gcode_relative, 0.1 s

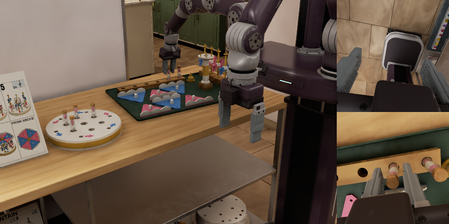R -19 -775 872, -2 -20 -98, -99 14 -1, 32. L 439 167 1044, 0 0 -100, 0 -100 0, 94. Base. Camera 1074 770 1466, -53 -75 -40, -81 58 -2

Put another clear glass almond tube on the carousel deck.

T1 G91 G1 X-0.6 Y-0.3 Z-1.3
